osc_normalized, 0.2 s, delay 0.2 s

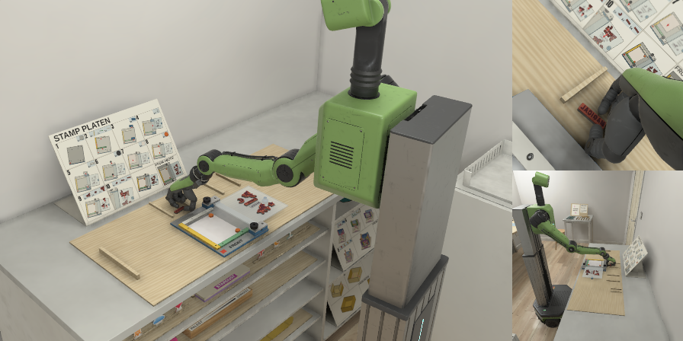R 676 -76 2, -1 0 -100, 98 17 0, 9, tips 18 30 106, 18 64 108, 7 43 74, -10 40 66. Base. Camera -454 1126 1067, 50 -72 -49, -81 -58 2

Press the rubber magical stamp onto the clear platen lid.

[0.000, 0.000, 0.000, 0.000, 0.000, 0.000, 1.00, 0.000, 0.000, 0.000, 0.007, -0.018, 0.000, 0.000, 0.000, 0.000, 0.000, 0.000, 0.000, 0.000, 0.000, 0.000]
